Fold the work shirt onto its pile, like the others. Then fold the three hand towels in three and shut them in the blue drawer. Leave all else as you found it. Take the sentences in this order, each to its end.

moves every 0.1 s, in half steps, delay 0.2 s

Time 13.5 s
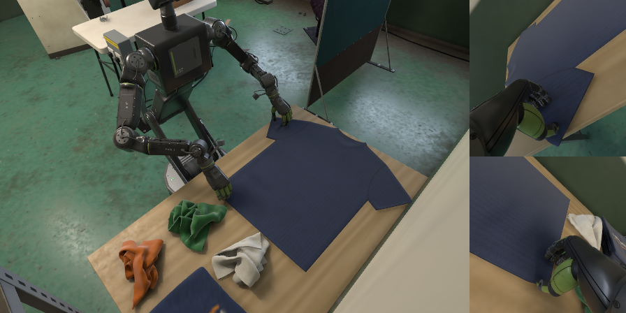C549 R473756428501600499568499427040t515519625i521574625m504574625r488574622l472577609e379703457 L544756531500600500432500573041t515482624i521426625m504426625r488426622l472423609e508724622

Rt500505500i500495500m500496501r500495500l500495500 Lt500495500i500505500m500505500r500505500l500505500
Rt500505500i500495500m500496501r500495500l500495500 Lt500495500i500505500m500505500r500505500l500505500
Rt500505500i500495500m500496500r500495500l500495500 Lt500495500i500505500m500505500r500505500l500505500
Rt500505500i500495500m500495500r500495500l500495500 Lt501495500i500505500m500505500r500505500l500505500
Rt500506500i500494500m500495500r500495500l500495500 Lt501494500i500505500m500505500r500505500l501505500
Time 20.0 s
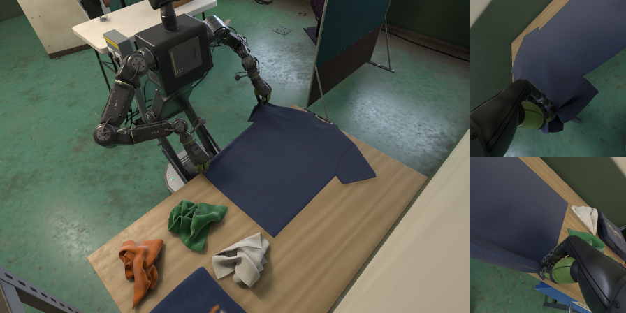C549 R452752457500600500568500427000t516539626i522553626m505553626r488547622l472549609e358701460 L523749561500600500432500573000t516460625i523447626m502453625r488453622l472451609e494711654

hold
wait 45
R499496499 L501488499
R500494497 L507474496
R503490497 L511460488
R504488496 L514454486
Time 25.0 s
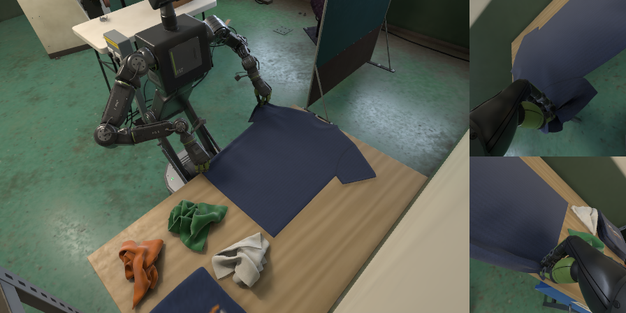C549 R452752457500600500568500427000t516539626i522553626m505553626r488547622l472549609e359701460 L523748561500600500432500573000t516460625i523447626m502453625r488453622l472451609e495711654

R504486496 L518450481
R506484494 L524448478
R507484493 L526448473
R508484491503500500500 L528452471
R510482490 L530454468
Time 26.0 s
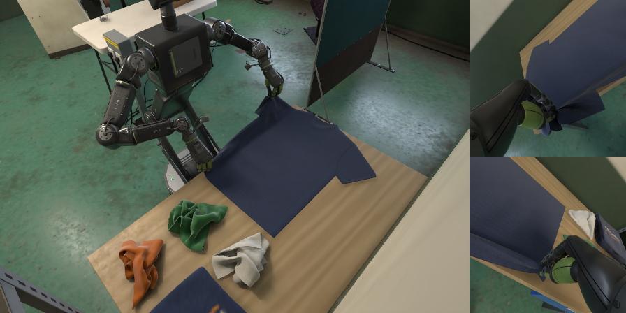C549 R456745453499600501568501427000t516539626i522553626m505553626r488547622l472549609e363699458 L536725547500600500432500573000t516460625i523447626m502453625r488453622l472451609e518710634

R515492484510500510500 L543482455506500506500
R515494484509500508500 L543484455506500506500
R512496484509500508500 L541490457506500506500
R511496486510500510500 L541496457506500506500
R514498486512500511500 L543502455507500507500
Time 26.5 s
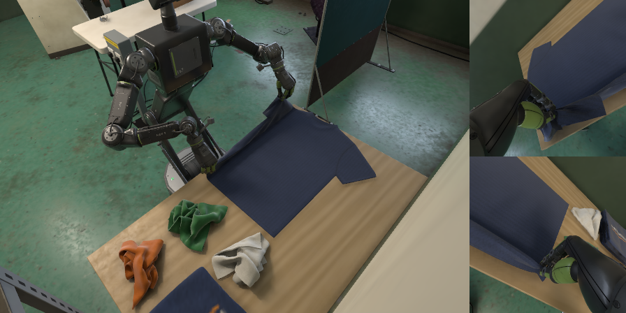C549 R460743449492599509568512427000t516539626i522553626m505553626r488547622l472549609e370699456 L547720535494600506432492573000t516460625i523447626m502453625r488453622l472451609e527708616

R517502485513500512500 L543508455509500508500
R515504484513500512500 L543512455509498508500
R512506484512500511500 L543516455507498507500
R511506486512500511500 L540520458507500507500
R512506487512500511500 L537522461509500508500
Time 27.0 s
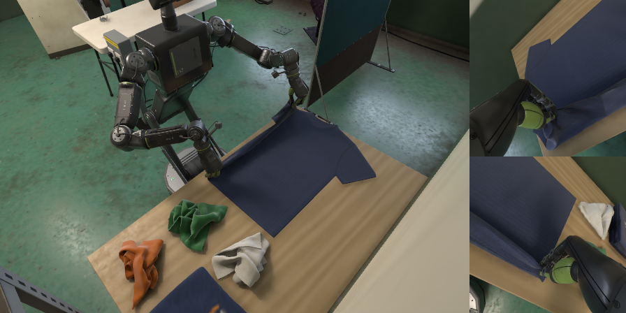C549 R464744445482596520565527429000t516539626i523553626m505553626r488547622l472549609e379698454 L559722522486598514434481572000t516460625i523448626m503453625r488453622l472451609e532705599

R512510487512500511500 L536528462509500508500
R512514487510500510500 L536534462509500508500
R511514488510500510500 L533540465509500508500
R510514490510500510500 L530544468509500505500
R508512491510500510500 L526548473507500504500
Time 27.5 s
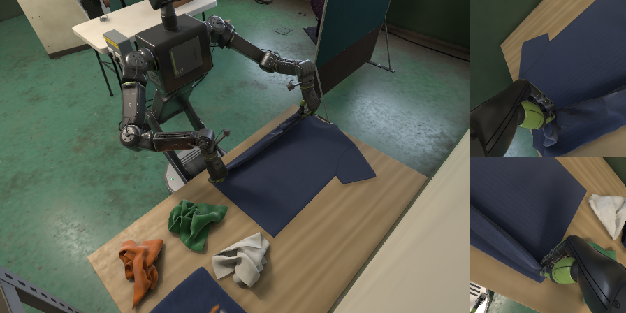C549 R467747441472591530562541433000t516539626i523553626m505553626r488547622l472549609e389698454 L569729511478595523436468570000t516460625i523448626m503453625r488453622l472451609e533700583

R507510493509500508500 L522548477504500504500
R506506494509500508500 L518548481
R503506497507500507500 L514546486501498501500
R503504497506500506500 L508540491
R501502499 L504528496500500500500
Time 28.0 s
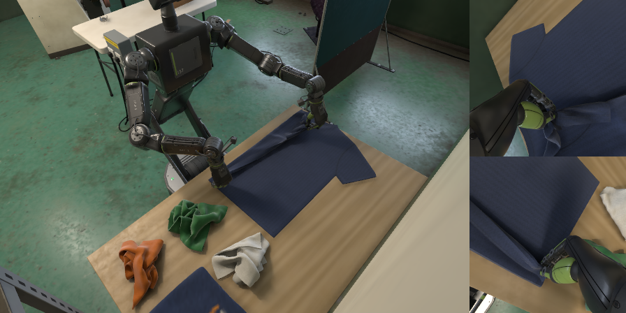C549 R469750439464585539558553438000t516539626i523553627m505553626r488547622l472549609e398698455 L576742504473592529438461568000t516460625i523448626m503453625r488453622l472451609e530695569

R500498500501500501500 L501514499
R499498501 L499502501
hold
L497498503501500499500
hold
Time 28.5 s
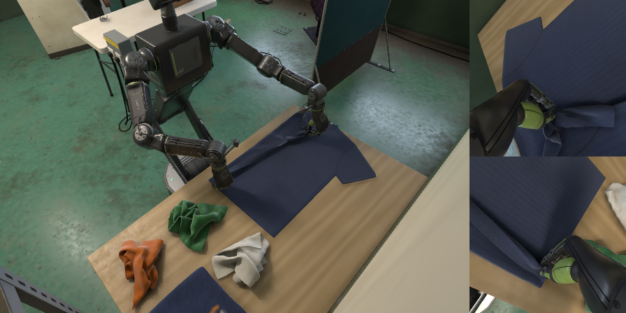C549 R470751438462583541556556439000t516539626i523553627m505553626r488547622l472549609e400697455 L577749502472591529438459567000t516460625i523448626m503453625r488453622l472451609e529693564

hold
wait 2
L497496503
R497496503 L497494503
hold
hold
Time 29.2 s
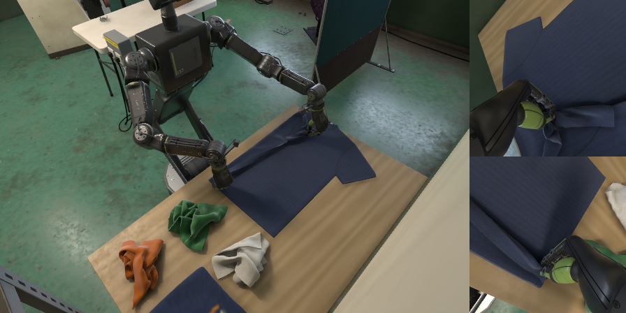C549 R470751438462583541556556439000t516539626i523553627m505553626r488547622l472549609e400697455 L577749502472591530438459567000t516460625i523448626m503453625r488453622l472451609e529693564

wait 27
R501500501t504537481i496478490m500490494 L499500501499500499500t504466483i496522490m502507496r500499500
R504500498t502523490i498490496m500498497r499508501l498506501 L501504499497500497500t502480491i497511495m502498499r499492501l498493501
R506500497t500496498i499509500m500514500r499521501l498518501 L503504497496500496500t500506499i499490500m501485501r498476503l498482501
R504498496497500497500t499481499i500521499m500520500r499525501l500525500 L501500496496500496500t500523500i499480499m500477501r499477500l500475500
R501498496496500496500t499475499i499523499m500517500r500522500 L503498497496498496500t500526501i499477499m501473501r500480499
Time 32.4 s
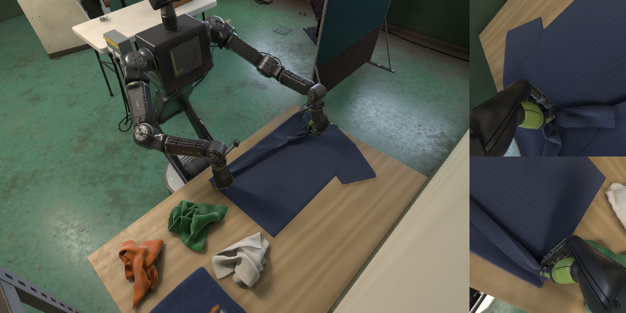C549 R470751438462583541556556439000t516540626i523554627m504554626r487549622l472550610e401697455 L578750502473592529438461567000t515460625i522447626m503452625r487451622l472449610e529694564

R501498496496500496500t499478500i498519498m500512500r501510498 L503498497496500496500m501483500r502490498l501489499
R503498497496500496500t500491500i499507499r501505498l501507499e500494497 L501498499496500496500t500507500i500493500m501493500r501494499l501494499
R503496497496500496500i500501500 L501498499496500496500
R503496497496500496500t500501500i500498501 L503498497496500496500t500499500m500501500
R504498498496500496500 L503496497496500496500l501499500
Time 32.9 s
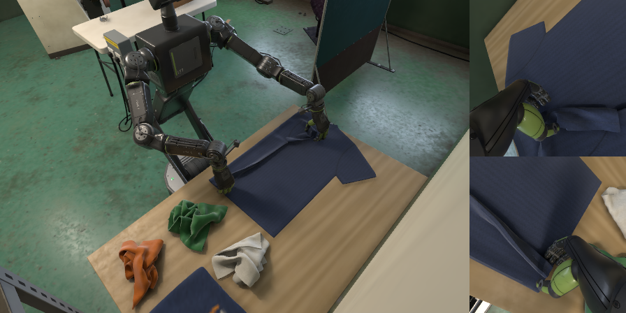C549 R472752436464585539558553438046t515516624i521578625m504576626r487575622l472576610e401697455 L579750500477594525436465569046t515484625i521423626m504423626r487424622l471424610e528695565

R504498496496500496500t500501500i500499500 L501496499496500496500
R504496496496500496500 L501498499496500496500
R503496497496500496500 L501498499496500496500
R503498497496500496500 L503498497496500496500
R504498496496500496500 L501498499496500496500
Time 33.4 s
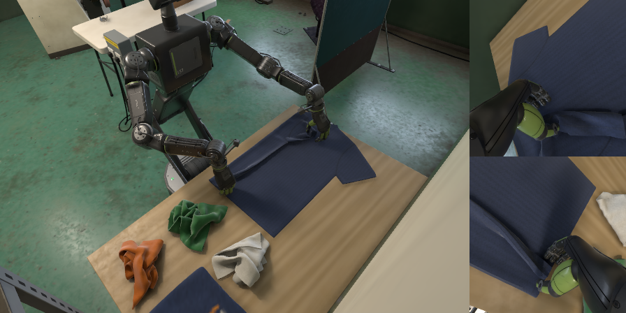C549 R473751435467588535560548436044t515517624i521576626m504577626r487577621l472579609e400697454 L580750499480596522435471570045t515483625i521423626m504424626r487423622l473421609e528696567

R504498496496500496500 L500498497496500496500
L500496500
hold
hold
hold
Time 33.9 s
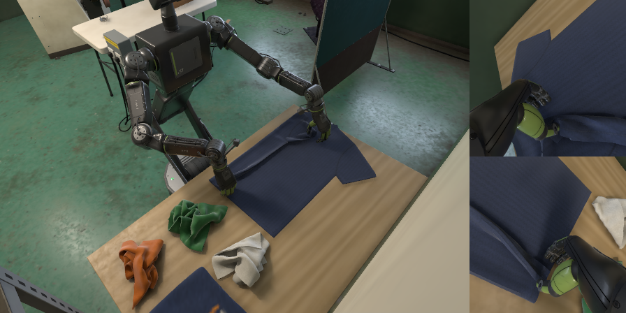C549 R475751434470590532561544434044t515517625i521576625m504577626r487577621l472579609e399697455 L581750498483597518434475571045t515483625i521423626m504424626r487423622l473421609e528698568

R500498500496500496500 L499500501496500496500
R504500498490500490500 L500504500491500492500
R508500494486500486500 L501506499486500486500
R513500493483500483500 L506506494481500485500
R517500491480500481500 L508504491478500482500
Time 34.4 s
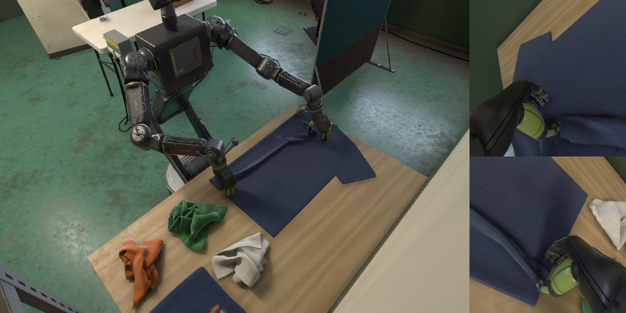C549 R476752433474592528563538432044t515517625i521576625m504577626r487577621l472579609e398698455 L582751497487598514433481572045t515483625i521423626m504424626r487423622l473421609e528700570

R518500487478500479500 L512502487478500479500
R522498485478500479500 L518500481480500481500
R525498482480500481500 L524498475481500482500
R526498481481500482500 L528498471481500482500
R526498481483500483500 L529500470481500482500
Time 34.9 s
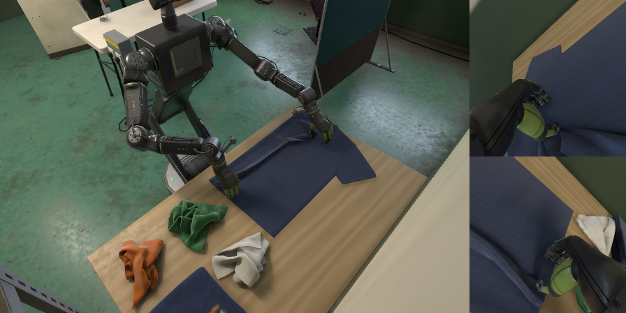C549 R482752429491599510568513428044t515517625i521576625m504577626r487577621l472579609e393700455 L587753492504600495432506573045t515483625i521423626m504424626r487423622l473421609e526707577

R526492481484502485500 L532496467484500485500
R525488482487502488500 L532492467487500488500
R522484483490500490500 L528486471490500490500
R519480483491500492500 L521482478491500492500
R517472485 L514474486494500494500
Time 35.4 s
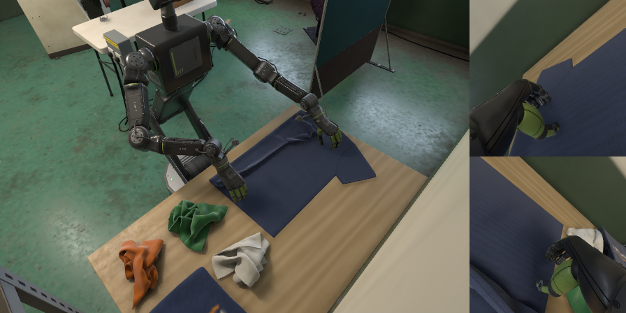C549 R490751423504600496568494427044t515517625i521576625m504577626r487577621l472579609e394703457 L596752483517597481434525571045t515483625i521423626m504424626r487423622l473421609e525705570

R514464488 L508466491
R511460488e517478491 L504460496
R508460491e515476490 L501458499
R506464494 L500462500
R503470497 L499470501
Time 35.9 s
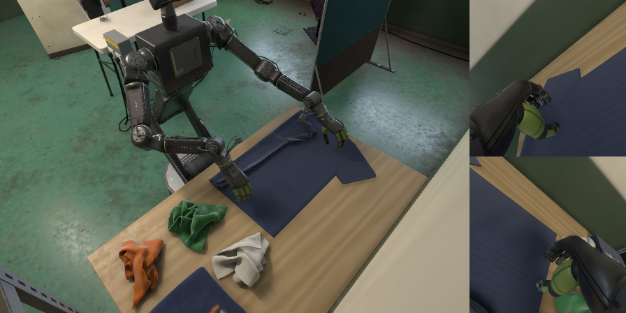C549 R494743418507599493568490427044t515517625i521576625m504577626r487577621l472579609e397700456 L599745479520596478435530570045t515483625i521423626m504424626r487423622l473421609e526700566

R501482499 L497480503
hold
hold
hold
B502500500
B509500500
